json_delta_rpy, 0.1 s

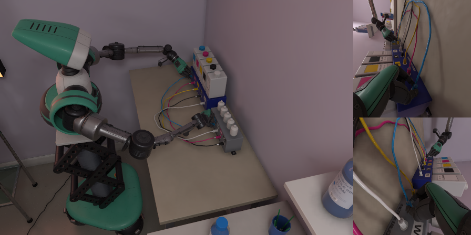R 673 -122 53, 67 2 -75, -3 100 0, 0, tips 18 37 124, 16 59 126, 7 45 63, -10 43 56, -22 42 51. L 674 343 52, 71 -4 -71, 6 100 0, 1, tips 17 -36 124, 16 -59 126, 7 -45 63, -10 -43 56, -22 -42 51. Base. Camera 237 -1101 1138, 17 69 -70, 97 -24 -1

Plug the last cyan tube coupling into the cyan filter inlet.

{"left": {"grip": 0.00}}
